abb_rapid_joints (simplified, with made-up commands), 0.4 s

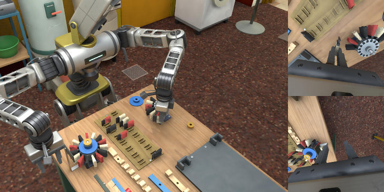R joints 127 67 -116 87 -77 99 21, 439 -420 188, 0 0 -100, -6 -100 0, 50. L joints 105 21 -102 83 -75 85 -85, 488 74 120, 0 0 -100, -58 81 0, 8. Torso joints 397. Base. Camera 1052 -566 1010, -54 51 -67, 67 74 2
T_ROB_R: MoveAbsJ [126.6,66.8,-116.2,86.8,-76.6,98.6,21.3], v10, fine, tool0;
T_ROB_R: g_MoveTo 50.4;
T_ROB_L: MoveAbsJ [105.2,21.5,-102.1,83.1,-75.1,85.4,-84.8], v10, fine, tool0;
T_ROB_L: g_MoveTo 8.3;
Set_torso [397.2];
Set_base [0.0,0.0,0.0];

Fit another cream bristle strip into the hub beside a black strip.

T_ROB_L: MoveAbsJ [104.9,33.6,-98.0,92.1,-77.6,89.6,-130.6], v200, fine, tool0;
T_ROB_L: g_MoveTo 0.0;
